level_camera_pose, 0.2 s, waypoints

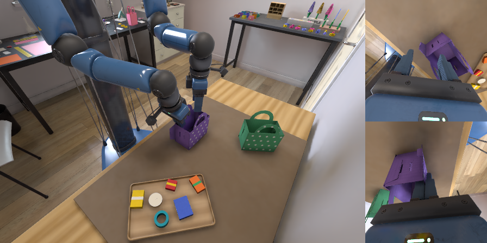R 1 465 473, 22 94 26, -77 0 64, 6. L 64 419 542, 1 100 0, 3 0 -100, 60. Base. Camera 552, 1 69 72, 100 -2 0
R500616368522594526423500564006 L516605385501600500503500400060 B500500500

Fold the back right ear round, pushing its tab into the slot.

R500617368522594527423500564006
